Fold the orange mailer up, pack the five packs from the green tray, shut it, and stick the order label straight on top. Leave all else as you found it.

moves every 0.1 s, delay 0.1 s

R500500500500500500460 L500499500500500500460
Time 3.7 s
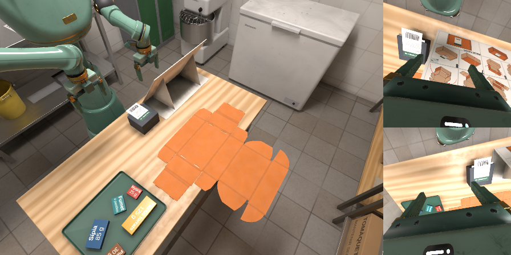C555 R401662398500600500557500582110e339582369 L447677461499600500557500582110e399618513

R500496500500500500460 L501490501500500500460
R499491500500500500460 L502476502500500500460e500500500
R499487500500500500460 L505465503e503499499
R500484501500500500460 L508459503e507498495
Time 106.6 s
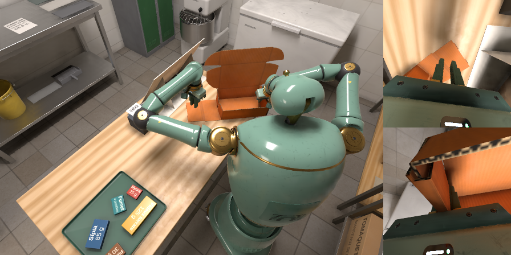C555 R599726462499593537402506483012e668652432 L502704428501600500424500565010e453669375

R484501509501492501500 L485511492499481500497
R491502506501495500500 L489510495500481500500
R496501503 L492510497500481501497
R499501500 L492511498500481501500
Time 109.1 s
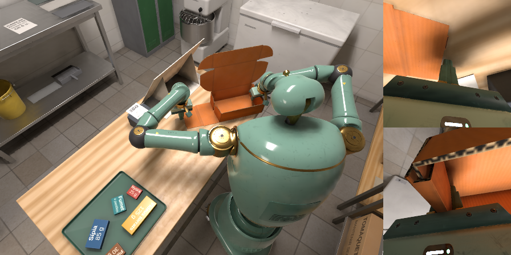C555 R593727466494593536404505472018e666656433 L488731430497600507404499473000e452675365

L505502501
L505502501
L505502501500500499500
hold
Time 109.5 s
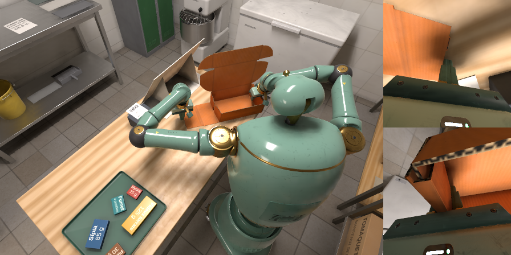C555 R593727466494593537404505472018e666656433 L489731430497600507404499473000e452675365

R501505501
L503502501
L503501501501500498500
L504496501502501493500
L504489501504501487500
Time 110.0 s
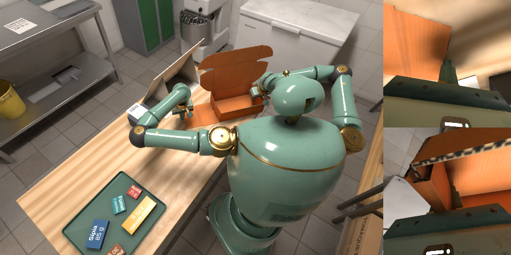C555 R593727466494593537404505472018e666656433 L490731430499600507404501473000e452676364

L504481501505501483500
L506476502505501482500
L510477503505502482500
L512479504505502482500
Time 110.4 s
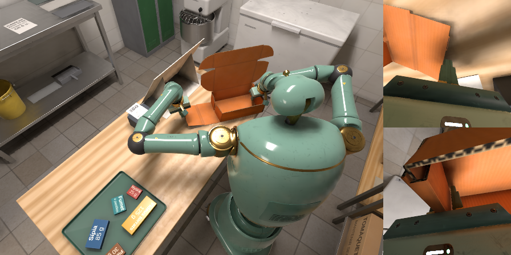C555 R593727466494593536404505472019e666656433 L492722431523596514407526476000e452676355

L516483504504501484500
L520485506504501486500
L524482506503501490500
L525478507501500494500
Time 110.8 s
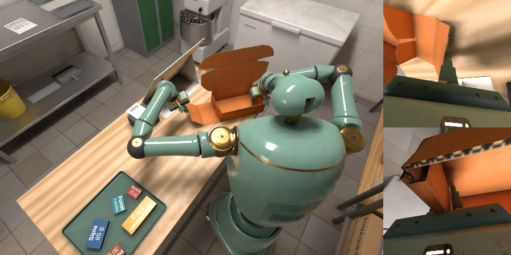C555 R593727466494593537404505472019e666656433 L498715433544588519414548480000e452676354

L528478507500500499500
L528481507499500502540
L519488505499500502540
L507496502500500501540
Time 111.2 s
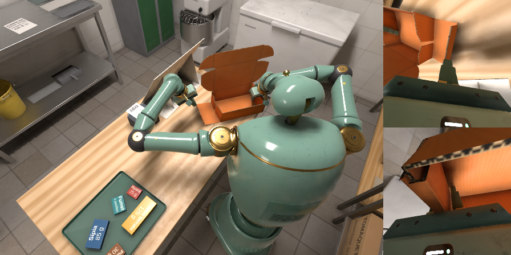C555 R594727466494593536404505472018e666656433 L509706436545587519415548480021e452674363

L501500500500500500540
L500500500500500500540
hold
L503499501
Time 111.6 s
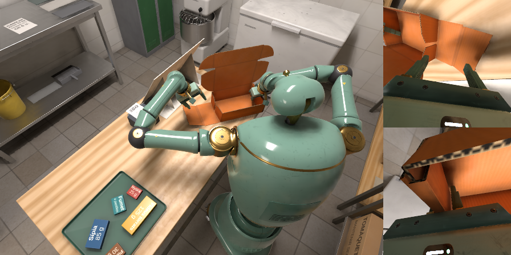C555 R593727466494593537404505472019e666656433 L510705436545587519415548480085e452674363

L519495504495500503500
L536491507491499507500e507482549
L542493510492499510500e513477556
L540497510495500511500e518478554
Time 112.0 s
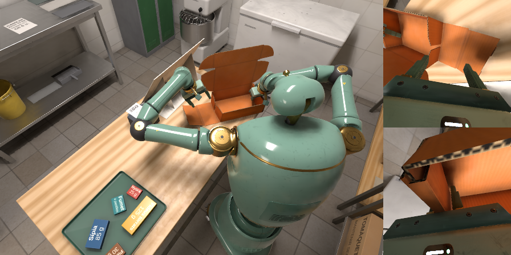C555 R594727466494593537404505472018e666655433 L520703438538592512412540476085e455668380

L535503510499500512500e519482546
L529507509503500512500e520482537
L520510506505500510500e515489525
L510514504505499508500
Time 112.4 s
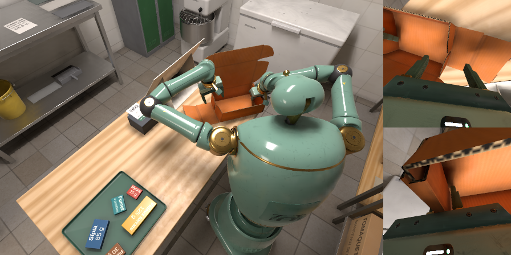C555 R593727466494593537404505472018e666656433 L534705442521597512406523476085e463660397

L503518503506499506500
L501520505508500505500
L504520507509500506500
L507518508510499508493
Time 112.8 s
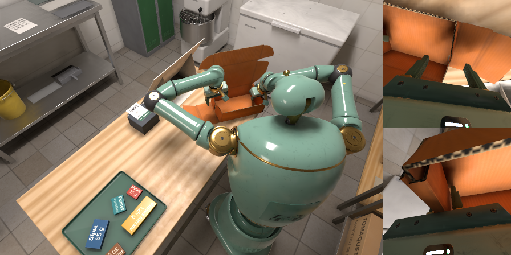C555 R593727466494593537404505472018e666656433 L536713444511597522404516477085e465662401

L502517506508498510500
L494517505507497511493
L490516504506496512500
L491514503504496512493
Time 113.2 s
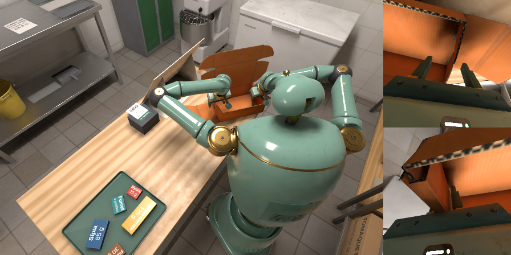C555 R593727466494593536404505472019e666656433 L535722446493594534404503474071e470662407

L494511502502497508500
L496509501500499504493
L498505500
L500501500500500501493
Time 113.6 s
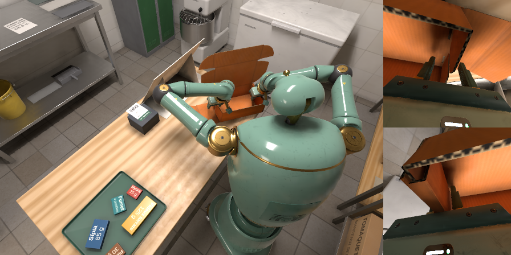C555 R593727466494593536404505472019e666656433 L533725447485593535404495472057e472663410

hold
L500500500500500500493
hold
L500500500500500500493
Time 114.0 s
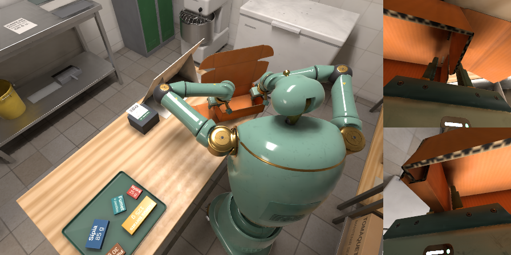C555 R593727466494593537404505472019e666656433 L533725447485592535404495471043e472663410

hold
L500500500500500500514
hold
hold
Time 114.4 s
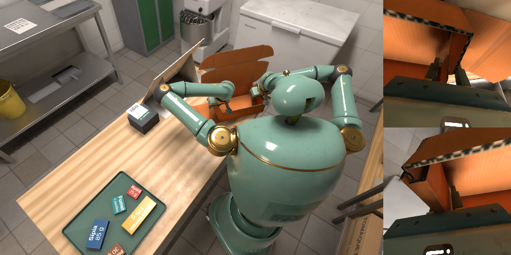C555 R593727466494593537404505472019e666656433 L533725447485592535404495471050e472663410

hold
L500497500
L500482500
L500465500
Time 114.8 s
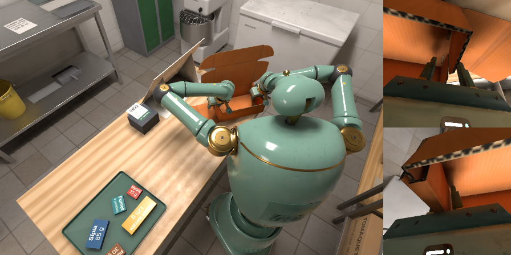C555 R593727466494593536404505472019e666656433 L533722447485592535404495472050e472661409

L496454498499500499500
L488454496498500498500
L473468490496501494500
L460485484494502489500
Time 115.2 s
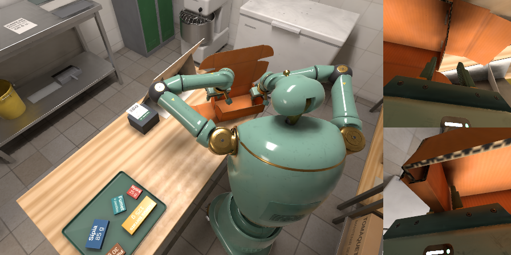C555 R594727466494593536404505472018e666656433 L527705445489594533404498472050e466655399

L452496481493502487500
L450500481492502487500
L451502481492502488500
L451503481492502488460
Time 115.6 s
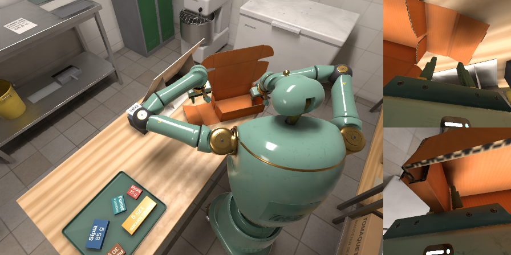C555 R593727466494593537404505472019e666656433 L507704437509597523404515475050e453668373

L454510482493502489460
L460518485494502491460
L473526490496501495482
L487530496
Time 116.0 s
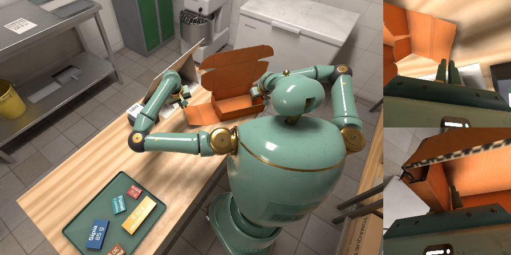C555 R593727466494593537404505472019e666656433 L490712430523596514406526476000e451677358

L496520499
L499507499
hold
hold
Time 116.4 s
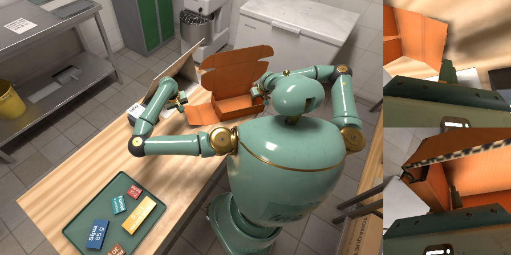C555 R593727466494593537404505472019e666656433 L489716430522596514406525476000e452678356

hold
hold
L500499501
hold
L500500501
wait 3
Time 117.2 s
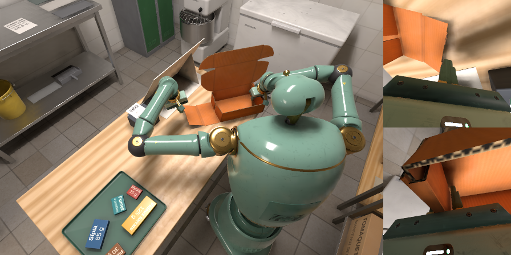C555 R593727466494593537404505472019e666656433 L489716430522596514406525476000e452678356

L503513501
L506526501
L506528501
L507523501e501504501
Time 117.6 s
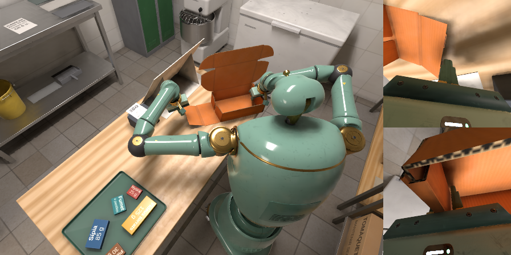C555 R593727466494593536404505472019e666656433 L491724430522596514406525476000e452678356

L510513502
L512501504500500499500
L513488504502500493500
L515479503504501487500
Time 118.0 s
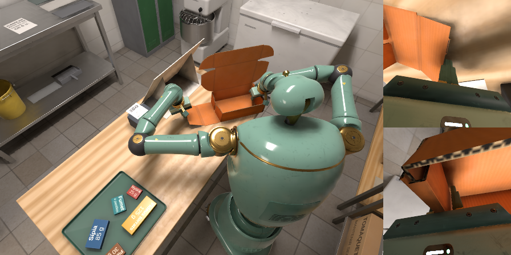C555 R594727466494593537404505472019e666656433 L495725432526595515407529476000e451678357

L515475503504501484500
L511474504504501485500
L506483502503501491500
hold
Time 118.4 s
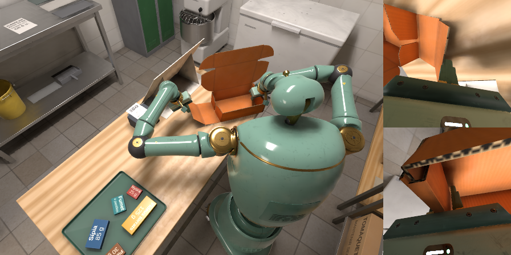C555 R594727466494593537404505472019e666656433 L500716433544588520414547479000e452679355

L501499500500500499500
hold
L502498501
L510490503500500498500
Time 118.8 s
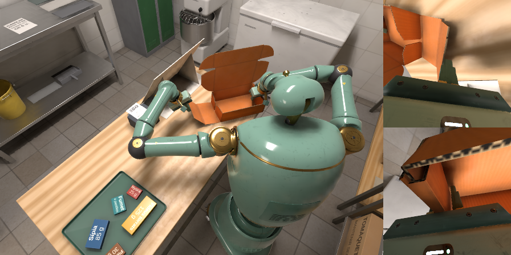C555 R594727466494593537404505472019e666656433 L500715433545587520415548479000e452679355

L519481505501500497500
L526477507500500499500
L527479508499500502540
L518487505500500502540
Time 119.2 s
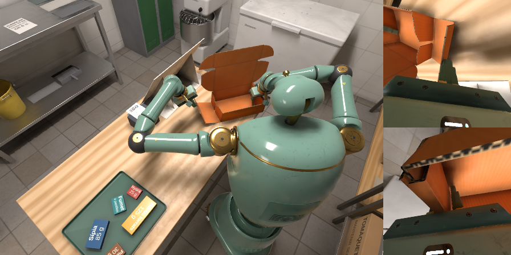C555 R594727466494593537404505471019e666656433 L510707436545587519415549479005e452675363

L506496502500500501540
L501500500500501500540
L500500500500500500540
L500500500500500500511
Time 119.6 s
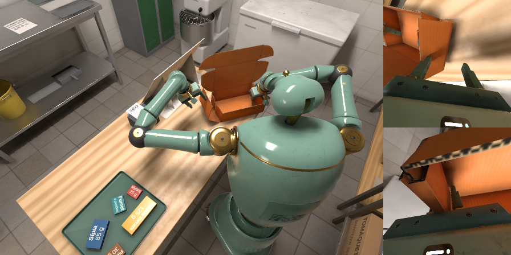C555 R594727466494593537404505471019e666656433 L511706436544587519415548479085e452674364

L503499501499500500500
L519495504495500503500e503486525
Re499500500 L536491507491500507500e509471545
L543493509492500510500
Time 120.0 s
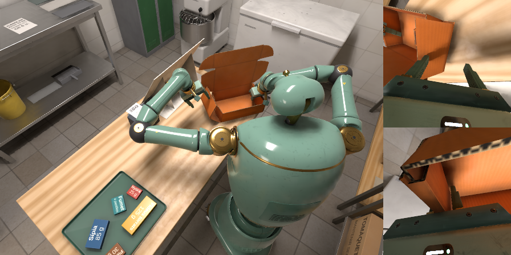C555 R593727466494593537404505471019e666656433 L519704438540591513413542476085e453668375

L541498510496500511500
L536504510499500511500
L530507509502500512500
L519511506504500511500
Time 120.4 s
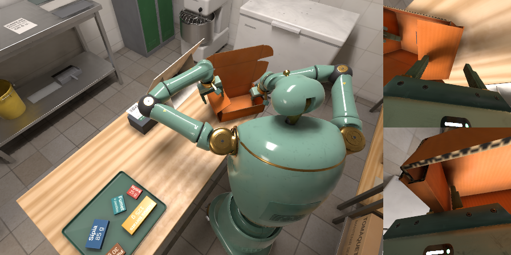C555 R594727466494593536404505471018e666655433 L535704442523597511407525474085e462657394

L510515504505500509500
L503519504507500507500
L501520505508500506500
L504520506509499506500
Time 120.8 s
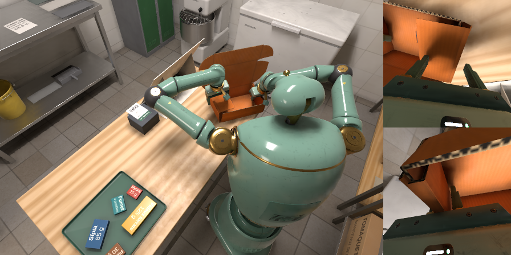C555 R594727466494593536404505471018e666655433 L537712444512597521404517476085e466656400

L507519508509499507477
L502518507508498509500
L493519505506497512472
L489517504505497513500
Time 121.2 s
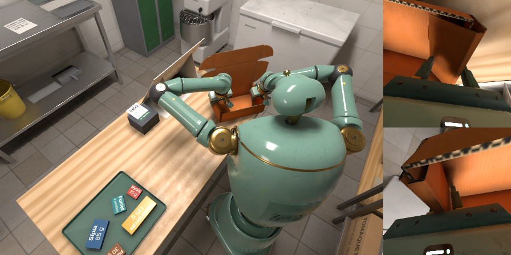C555 R594727466494593536404505472018e666655433 L538720446498595532404507474044e471656406

L491514504504497512490
L493511503502497509486
L495509501
L498506500e503499502
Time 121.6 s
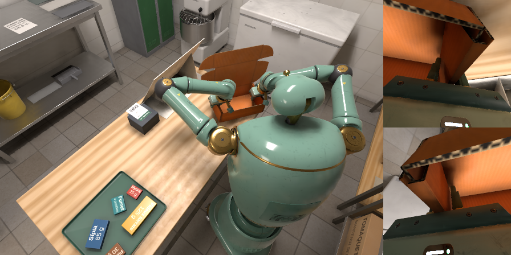C555 R594727466494593536404505472018e666655433 L535725447485592535404496471031e475655411

L498503499499500501500
hold
hold
hold
L499500500500500501494
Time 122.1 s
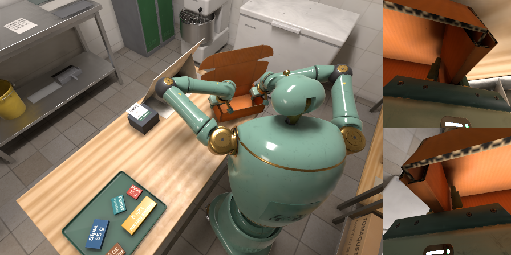C555 R594727466494593536404505472018e666655433 L535725447485592535404495471031e475654411

hold
L499500500499500500494
L499500500
L499500500500500501494
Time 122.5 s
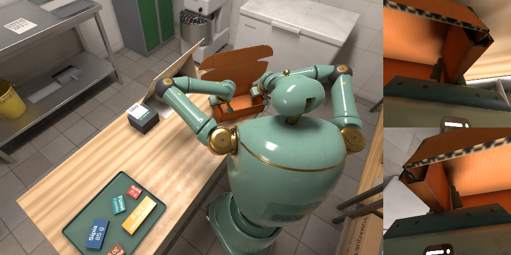C555 R593727466494593536404505472019e666655433 L535725447485593535404496471023e475654411

hold
L500500500500500501494
hold
L500500500499499500495
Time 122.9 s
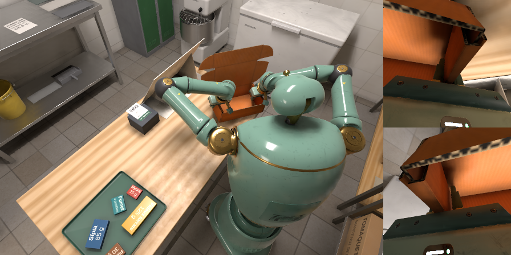C555 R593727466494593536404505472019e666655433 L534725447485592535404495471014e475654411

hold
L501500500500500500500
hold
L501501500500500500496
L501505500
L501510499500499500500
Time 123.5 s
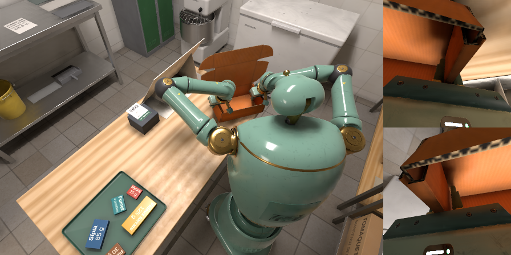C555 R593727466494593537404505472019e666655433 L534725447485592535404495471013e475654411

L501513499
L501514499
L501512500
hold
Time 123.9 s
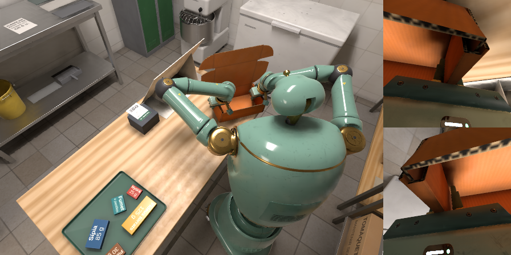C555 R593727466494593536404505472019e666655433 L534727447485593535404495471013e475655411

hold
hold
R500502501501500500493 L501504501
R500501501 L500500501
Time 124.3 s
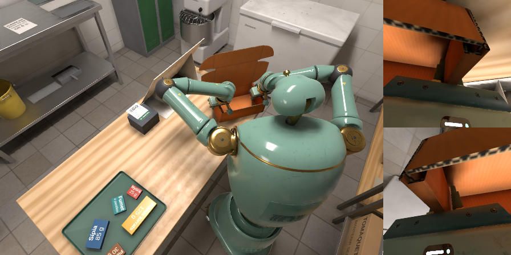C555 R594727466494593536404505472015e666655433 L534727447485593535405495471013e475655411

R498500501502500501494 L500499501
R498500500 L501498501
R499497499 L501495500
R499491499501501500495 L502490500
